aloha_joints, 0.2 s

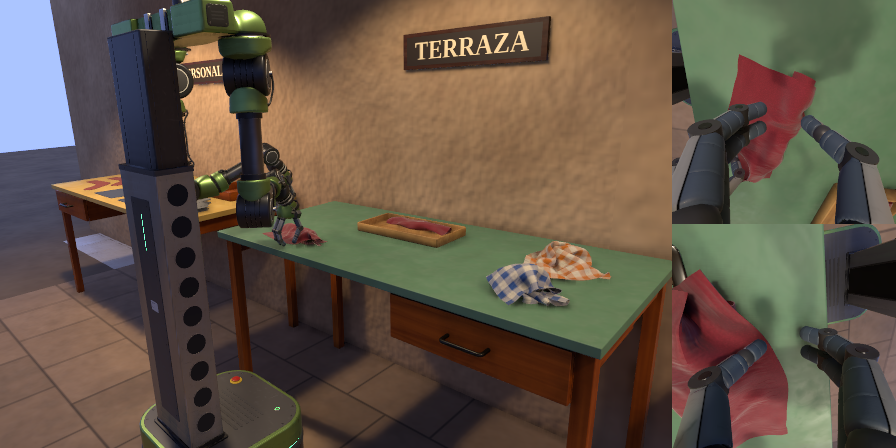R joints -45 -13 112 -27 -77 -129, 343 -14 819, -9 1 -100, -99 10 9, 36, tips 0 -28 145, 12 25 146, -12 25 146. L joints -16 -8 121 -15 -76 -159, 457 142 903, 0 1 -100, 99 11 0, 37, tips 0 28 146, 12 -27 147, -12 -26 146. Torso joints 660. Base. Camera -743 -1417 1355, 67 70 -26, 72 -70 -4
[-0.281, -0.132, 2.110, -0.258, -1.324, -2.778, 0.29, 0.000, 0.028, 0.146, 0.012, -0.027, 0.147, -0.012, -0.026, 0.146, -0.783, -0.220, 1.960, -0.467, -1.343, -2.245, 0.29, 0.000, -0.028, 0.145, 0.012, 0.025, 0.146, -0.012, 0.025, 0.146, 0.660, 0.000, 0.000, 0.000]

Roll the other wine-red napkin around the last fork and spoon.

[-0.281, -0.131, 2.110, -0.258, -1.324, -2.778, 0.30, 0.000, 0.028, 0.146, 0.012, -0.027, 0.147, -0.012, -0.027, 0.146, -0.811, -0.241, 1.970, -0.470, -1.355, -2.218, 0.28, 0.000, -0.026, 0.146, 0.012, 0.025, 0.146, -0.012, 0.025, 0.146, 0.660, 0.000, 0.000, 0.000]
